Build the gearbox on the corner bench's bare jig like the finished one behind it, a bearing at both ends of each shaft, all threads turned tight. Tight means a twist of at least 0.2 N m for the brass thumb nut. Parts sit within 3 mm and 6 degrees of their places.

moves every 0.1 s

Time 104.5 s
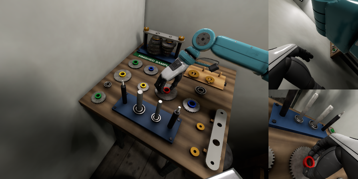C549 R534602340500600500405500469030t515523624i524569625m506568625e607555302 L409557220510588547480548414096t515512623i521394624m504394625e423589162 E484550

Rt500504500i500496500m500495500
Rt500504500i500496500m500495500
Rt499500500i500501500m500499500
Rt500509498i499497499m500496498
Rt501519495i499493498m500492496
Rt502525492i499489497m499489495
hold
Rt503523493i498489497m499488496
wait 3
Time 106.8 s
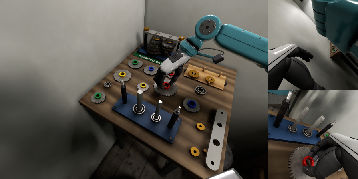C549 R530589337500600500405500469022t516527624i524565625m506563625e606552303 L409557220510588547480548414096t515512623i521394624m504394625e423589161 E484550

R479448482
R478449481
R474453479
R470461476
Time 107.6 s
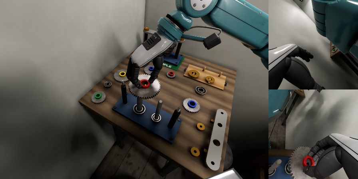C549 R506568317500600500405500469022t516527624i524565625m506563625e594543313 L409556220510588547480548414096t515512623i521394624m504394625e423589161 E484550

R489508491
hold
R500499500
hold
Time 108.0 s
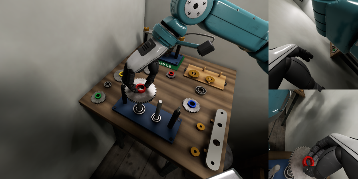C549 R504569315500600500405500469022t516527624i524565625m506563625e592544314 L409556220510588547480548414096t515512623i521394624m504394625e423589161 E484550

hold
hold
R500504500
R499509501
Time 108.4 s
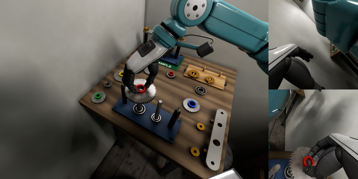C549 R504571315500600500405500469022t516527624i524565625m506563625e592545314 L409556220510588547480548414096t515512623i521394624m504394625e423589161 E484550

R499513501
R500517500
R500526500
R500533500
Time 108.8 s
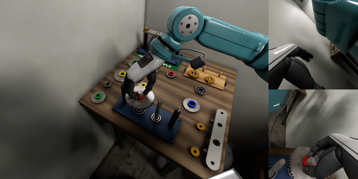C549 R504579316500600500405500469022t516527624i524565625m506563625e593549313 L409556220510588547480548414096t515512623i521394624m504394625e423589161 E484550

R500536500
R500535500
R500528500
R500518500
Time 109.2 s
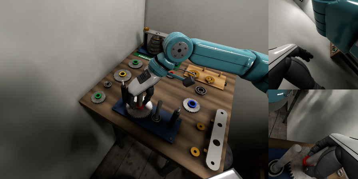C549 R504594315500600500405500469022t516527624i524565625m506563625e594556311 L409556220510588547480548414096t515512623i521394624m504394625e423589161 E484550

R500508500
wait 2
R500500500t500512497i499494498m500495498
R500499500t500499500i500499500m500499500
Ri500501500m500501500
R500497500t500499500i500502500m500501500e500494501
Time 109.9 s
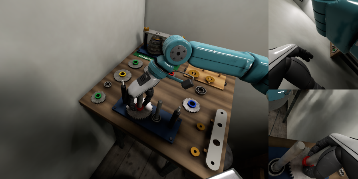C549 R503595316500600500405500469025t516524624i524566625m507564626e594557311 L409556220510588547480548414096t515512623i521394624m504394625e423589161 E484550

R500487500t500499500i500502500m500502500
R500475499t500498500i500503500m500503500
R500463500t500493500i500508500m500510500
R500453501t500494500
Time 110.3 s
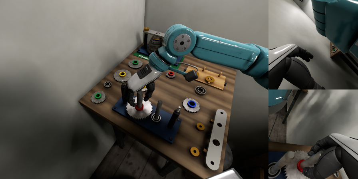C549 R503586316500600500405500469032t516522624i524570625m507568625e594552312 L409557220510588547480548414096t515512623i521394624m504394625e423589162 E484550

R502449502m500507500
R505453505t499499500
R515474518
R524497531
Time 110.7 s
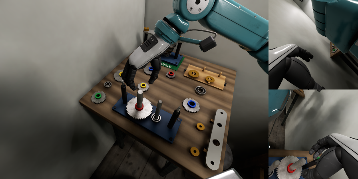C549 R506568319500600500405500469042t515518624i524575625m507575626e593545314 L409557220510588547480548415096t515512623i521394624m504394625e423589162 E484550

R530514538
R530522538e514505491
R529525536
R529525536
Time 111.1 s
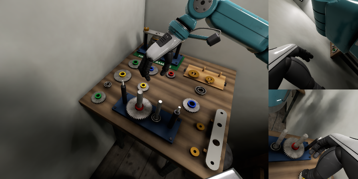C549 R519576335499600499405499469042t515518624i524575625m507575626e599547310 L409557220510588547480548415096t515512623i521394624m504394625e423589162 E484550

R529525537
R529524537
R528524536
R528524536
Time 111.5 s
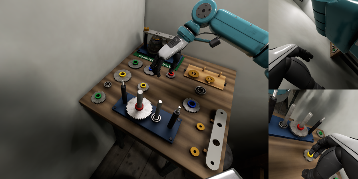C549 R531586351499600499405499469042t515518624i524575625m507575626e599551310 L409557220510588547480548415096t515512623i521394624m504394625e423589162 E484550

R528524536501500499500
R527524534
R521522527
R514518518
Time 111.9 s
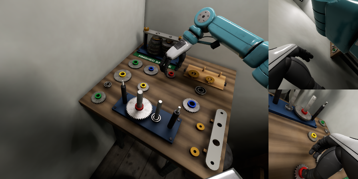C549 R542596364500600499405499469042t515518624i524575625m507575626e593553312 L409557220510588547480548414096t515512623i521394624m504394625e423589161 E484550

R507510509
hold
hold
hold
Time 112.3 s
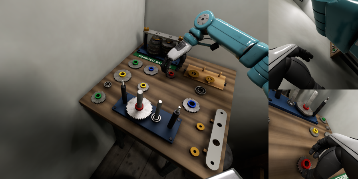C549 R544599367500600500405500469042t515518624i524575625m507575626e592554313 L409557220510588547480548414096t515512623i521394624m504394625e423589162 E484550

hold
R500503500t500504500i500497500m500497500
R500507500t500506500i500495500m500495500
R500509500m500495500
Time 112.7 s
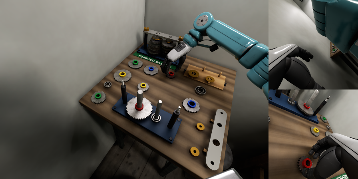C549 R544601367500600500405500469034t515522624i524571625m507572626e591554313 L409557220510588547480548414096t515512623i521394624m504394625e423589162 E484550

R499508500t500505500i500495500m500494500
Rt500504500i500495500m500494500
Rt500504500i500495500m500494500
Rt500504500i500495500m500499500
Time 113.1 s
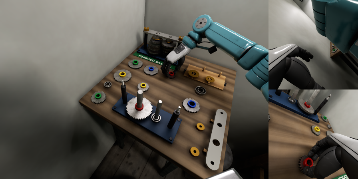C549 R544602367500600500405500469025t515526625i524566625m507567626e591555313 L409557220510588547480548414096t515512623i521394624m504394625e423589162 E484550

Rt500499500i500495500
Ri500495500
Rt500504499i499499500m500497499
Rt501510498i499498499m500495498
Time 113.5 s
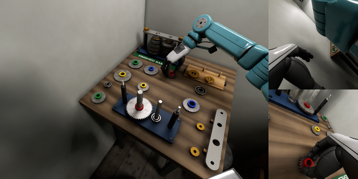C549 R544602367500600500405500469024t515525625i524563626m507566625e591555313 L409557220510588547480548414096t515512623i521394624m504394625e423589162 E484550

Ri499498499
Rt501509498i500497499m500497499
Ri499495498m500497499
Rt501508498i499494498
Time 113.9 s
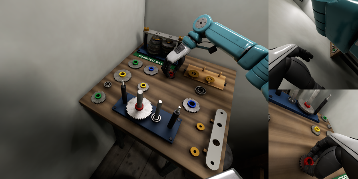C549 R544602367500600500405500469018t515529624i524563625m507562624e591555313 L409557220510588547480548414096t515512623i521394624m504394625e423589162 E484550

Rt501509498m499497499
R500500500t501511497i499493498m499497499
hold
Rt501513497i499492498m500496499
hold
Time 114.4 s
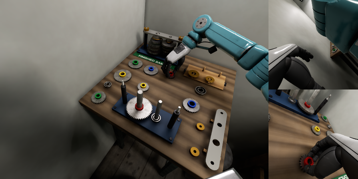C549 R544602367500600500405500469017t515530624i524563625m506562624e591555313 L409557220510588547480548414096t515512623i521394624m504394625e423589162 E484550

Rt502514496i499491497m500495498
Rt502516495i498490497m500494498
hold
R500499499
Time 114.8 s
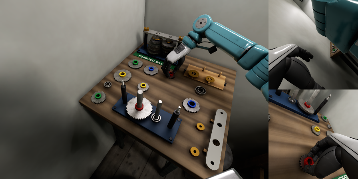C549 R544602367500600500405500469016t515530624i524563625m506561624e591555313 L409557220510588547480548414096t515512623i521394624m504394625e423589162 E484550

R498491494e508494498
R495481487
R489475475
R484472464
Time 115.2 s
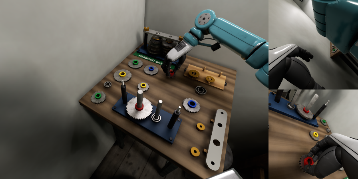C549 R542597363500600500405500469017t515531624i524563625m506561624e597552310 L409556220510588547480548414096t515512623i521394624m504394625e423589161 E484550

R482472457
R482472456
R482472457
R482472457
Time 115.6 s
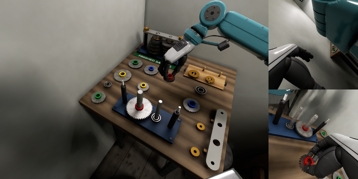C549 R534584343501600501405501469016t515531624i524563625m506561624e605549305 L409556220510588547480548414096t515512623i521394624m504394625e423589161 E484550

R482472457e509488494
R482472457
R482472457
R482473457
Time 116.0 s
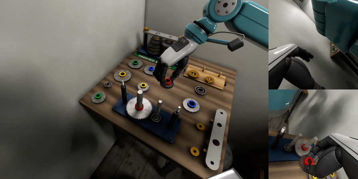C549 R526572324501600501405501469016t515531624i524563625m506561624e608545303 L409557220510588547480548414096t515512623i521394624m504394625e423589162 E484550

R481476457
R482483458
R487500470
R493514485
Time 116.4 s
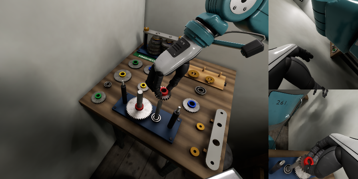C549 R519566308500600501405501469016t515531624i524563625m506561624e606543305 L409557220510588547480548414096t515512623i521394624m504394625e423589162 E484550

R498513495
R500505499
hold
hold
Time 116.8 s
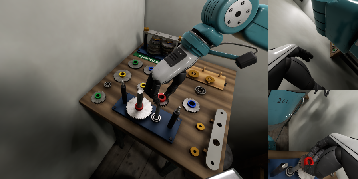C549 R519570306500600500405500469016t515531624i524563625m506561624e607544304 L409557220510588547480548414096t515512623i521394624m504394625e423589162 E484550

R500504500
R500509500
R500514500
R500519501
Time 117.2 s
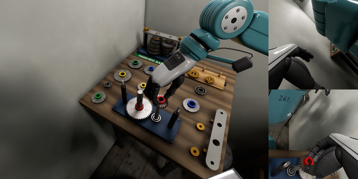C549 R519573306500600500405500469016t515531624i524563625m506561624e607546304 L409557220510588547480548414096t515512623i521394624m504394625e423589162 E484550

R500527500e505507495
R500534500e505509494
R500537500e504512494
R500536500e503512495
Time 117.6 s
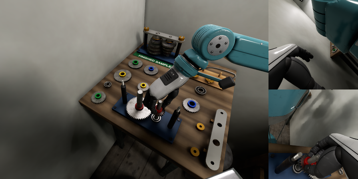C549 R519587306500600500405500469016t515531624i524563625m506561624e609550301 L409557220510588547480548414096t515512623i521394624m504394625e423589161 E484550

R500528500
R500518500
R500508500
hold
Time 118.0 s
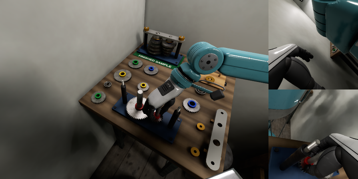C549 R519595306500600500405500469016t515531624i524563625m506561624e610553300 L409556220510588547480548414096t515512623i521394624m504394625e423589161 E484550

R500500500t501515496i499489497m500493497
hold
Rt501511497i499492498m500495498
Rt501504499i499498499m500499499
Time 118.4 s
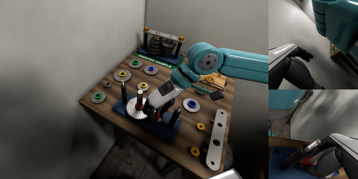C549 R519595306500600500405500469017t514530624i524562625m506561624e610553300 L409556220510588547480548414096t515512623i521394624m504394625e423589161 E484550

R500499500t501500500i499501500m500501500
R500498500t500499500i499502500m500502500
R500496500t500499500i500502500m500502500
R500486500500501500500t500498500i500503500m500503500
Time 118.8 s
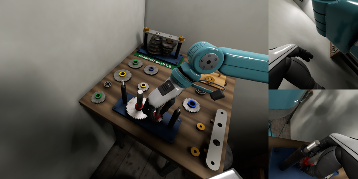C549 R519595306500600500405500469021t515528624i524565626m507563624e610552300 L409556220510588547480548414096t515512623i521394624m504394625e423589161 E484550

R500474500500502500500t500495500i500506500m500506501
R500461500500503500500t500490500i500510500m500511501
R499452501500504500500
R496449506500505500500m500506500
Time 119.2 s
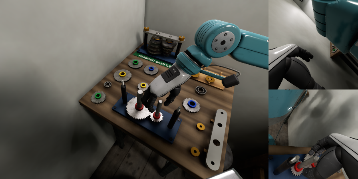C549 R519579306500600500404500473038t515520624i524574626m507573625e609547302 L409556220510588547480548414096t515512623i521394624m504394625e423589161 E484550

R492453514499506500500m500503500
R484468528499506500500e477487519
R477486540500505500500e472493521
R474502545500505500500
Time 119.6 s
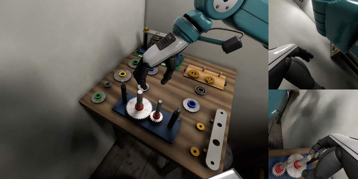C549 R512565317500600500402500481042t515518624i524575626m507576625e600542310 L409557220510588547480548414096t515512623i521394624m504394625e423589161 E484550

R474513545501506500500
R475522543501506500500
R476528541501505500500
R477531540501505500500
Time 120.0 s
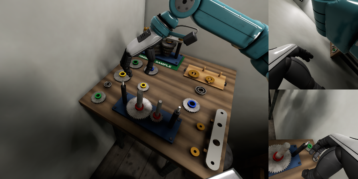C549 R502573336500600499401500489042t515518624i524576626m507576625e588546316 L409556220510588547480548414096t515512623i521394624m504394625e423589161 E484550

R478532540501506500500
R478533540501506500500e472510508
R478533539501505500500e470509507
R478532539501505501500e467510506
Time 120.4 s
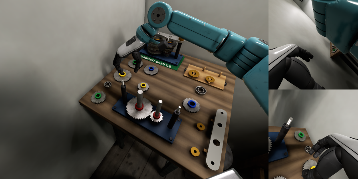C549 R493584350501600499400501496042t515518624i524576626m507576625e575550320 L409556220510588547480548414096t515512623i521394624m504394625e423589161 E484550

R479532537501506501500e465510504
R483529529502505500500
R489524519
R495514510501501500500
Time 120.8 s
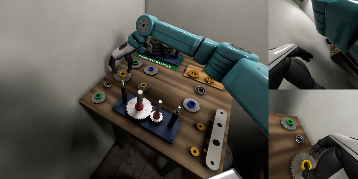C549 R485598365500600500400500503042t515518624i524576626m507576625e562554321 L409557220510588547480548414096t515512623i521394624m504394625e423589162 E484550

hold
R500501500
hold
hold
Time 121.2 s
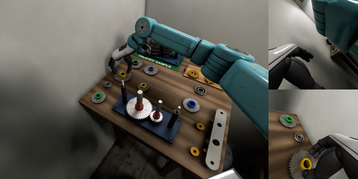C549 R484599366500600500400500503042t515518624i524576626m507576625e561554321 L409557220510588547480548414096t515512623i521394624m504394625e423589162 E484550

hold
R500504500t501502500i500499500m500499500
R500508500t501508499i500496499m500497499
R500510501t500503500i500499500m500499500
R500508501t500507499i500496499m500496499
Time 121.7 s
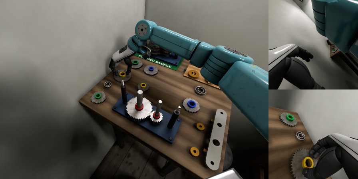C549 R484602366500600500400500503035t515523624i524573625m507574625e561556320 L409557220510588547480548414096t515512623i521394624m504394625e423589162 E484550

R500505500t500498500i500500501m500499500
Rt500497500
Rm500501501
Ri500502500
Rt500502501i500497500m500498501
R500502500t500504500i500495500m500495500
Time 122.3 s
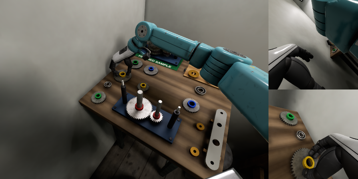C549 R484602366500600500400500503036t515520624i524571625m507573625e561556320 L409557220510588547480548414096t515512623i521394624m504394625e423589162 E484550

Rt500505500m500495500
R500502500t500506500i500494500m500494500
Ri500494500m500495500
Rt500499500i500494500m500495500
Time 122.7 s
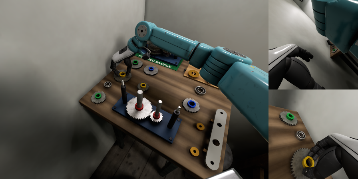C549 R484602366500600500400500503027t515523625i524565626m507566626e561556321 L409557220510588547480548414096t515512623i521394624m504394625e423589162 E484550

Rt500499500i500499500m500494500
Ri500500499
Rt500507499i500496499m500498499
Rt501516497i499491498m499495498
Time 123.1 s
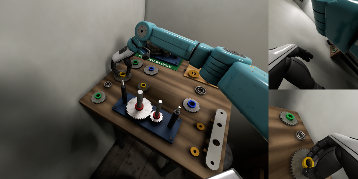C549 R484602366500600500400500503025t515523625i524563626m507563626e561556321 L409557220510588547480548414096t515512623i521394624m504394625e423589162 E484550

Rt502524493i498487496m499491495
Rt502526493i498486496m499489495
Rm500488495
Rt502525492
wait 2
R501501500
hold
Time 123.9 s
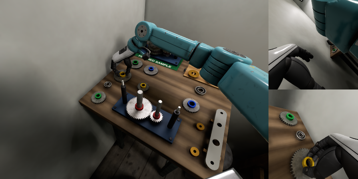C549 R484602366500600500400500503022t516525624i525562626m507563625e561556320 L409557220510588547480548414096t515512623i521394624m504394625e423589162 E484550

hold
hold
R500500500
R500499500
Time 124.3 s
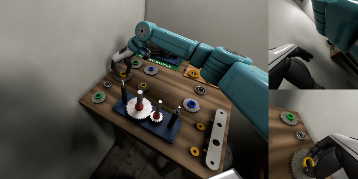C549 R484602366500600500400500503022t515525624i525562626m507563625e561556320 L409557220510588547480548414096t515512623i521394624m504394625e423589162 E484550

R500497500
R500493500
R500483500
R500471500
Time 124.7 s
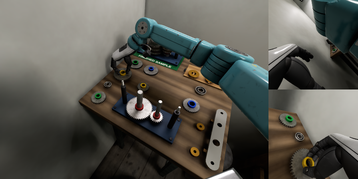C549 R485598366500600500400500503022t515525624i525562626m507563626e561555321 L409557220510588547480548414096t515512623i521394624m504394625e423589161 E484550

R500457498500498500500
R501448494500497500500i497486495
R506450483500497500500e514477502
R511457471500497500500e525481500
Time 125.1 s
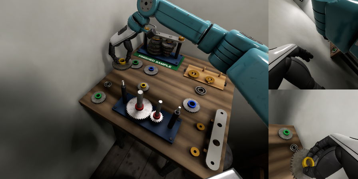C549 R486578361500600500400500499022t515525624i525562626m507563626e564546322 L409557220510588547480548414096t515512623i521394624m504394625e423589161 E484550

R515464462500497500500e531487497
R516469456500497500500e531491495
R516472454499497500500e529491494
R517472454499497500500e526490494
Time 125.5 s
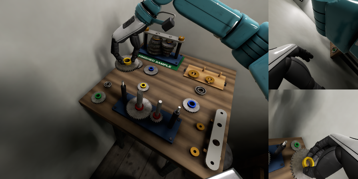C549 R492567345500600501400500496022t515525624i525562626m507563626e577542320 L409557220510588547480548414096t515512623i521394624m504394625e423589162 E484550

R517472455499497500500e524490493
R517473455499496500500e521489493
R517476453499496500500
R516483455499497500500
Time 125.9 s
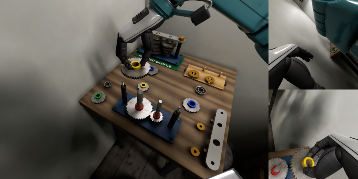C549 R499556325500600501400500491022t515525624i525562626m507563626e587537317 L409556220510588547480548414096t515512623i521394624m504394625e423589161 E484550

R512508467499497500500
R507532481499497500500
R503539492499498500500t503525493
R501530497
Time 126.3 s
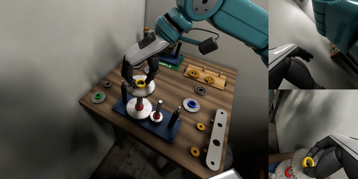C549 R503567315500600500401500487022t515525625i525562626m507563626e593542314 L409556220510588547480548414096t515512623i521394624m504394625e423589161 E484550

R500516499500499500500
hold
hold
hold
R500504500
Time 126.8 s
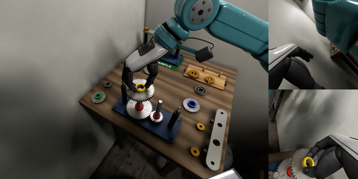C549 R503569315500600500401500486022t515525625i525562626m507563626e594544313 L409556220510588547480548414096t515512623i521394624m504394625e423589161 E484550

R500510499
R500517499e504505497
R500523500e504508496
R500532500e505513495
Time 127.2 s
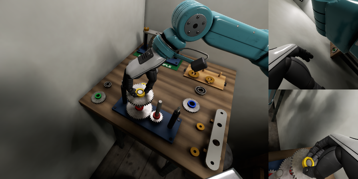C549 R503577315500600500401500486022t515525625i525562626m507563626e595547312 L409557220510588547480548414096t515512623i521394624m504394625e423589162 E484550

R500537500t504525492i496486495e504516495
R500531500
R500521500
R500510500
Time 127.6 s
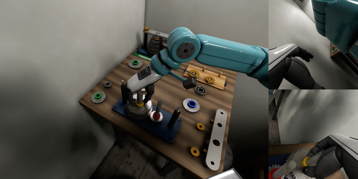C549 R503590315500600500401500486022t517524625i524562626m507562625e596553310 L409557220510588547480548414096t515512623i521394624m504394625e423589161 E484550

hold
hold
hold
R500499500t500513497i499493498m499494498
